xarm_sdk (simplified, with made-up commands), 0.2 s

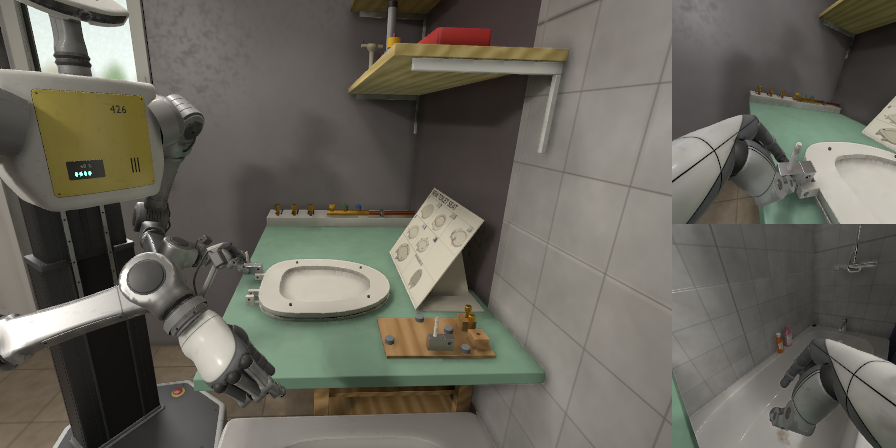R 683 -62 898, 32 56 -76, 87 -50 0, 19, tips 15 26 134, 17 75 135, 7 47 80, -11 44 72. L 227 306 829, 54 55 -64, 59 -79 -17, 5, tips 16 -35 134, 18 -64 135, 7 -48 68, -11 -47 60. Base. Camera 989 -371 1281, -51 80 -30, 84 54 2
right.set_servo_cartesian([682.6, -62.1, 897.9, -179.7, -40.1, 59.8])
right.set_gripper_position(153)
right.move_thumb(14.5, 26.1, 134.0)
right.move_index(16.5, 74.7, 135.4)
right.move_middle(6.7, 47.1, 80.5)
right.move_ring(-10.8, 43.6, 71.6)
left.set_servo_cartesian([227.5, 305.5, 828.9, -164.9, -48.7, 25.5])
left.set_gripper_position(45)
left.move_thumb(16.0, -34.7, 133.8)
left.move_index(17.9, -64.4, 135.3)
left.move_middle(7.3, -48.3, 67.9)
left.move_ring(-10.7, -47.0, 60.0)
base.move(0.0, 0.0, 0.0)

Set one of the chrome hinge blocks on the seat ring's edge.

right.set_servo_cartesian([682.7, -61.9, 897.8, -179.7, -40.1, 59.8])
right.move_thumb(14.9, 26.0, 134.1)
right.move_index(16.2, 74.9, 135.4)
right.move_middle(6.5, 47.2, 80.9)
right.move_ring(-10.1, 43.6, 71.2)
left.set_servo_cartesian([226.0, 307.3, 824.7, -172.7, -49.2, 31.4])
left.set_gripper_position(0)
left.move_thumb(19.0, -67.1, 120.3)
left.move_index(22.8, -33.0, 119.8)
left.move_middle(7.2, -48.1, 67.7)
left.move_ring(-10.7, -47.1, 60.0)
base.move(0.0, 0.2, 0.0)
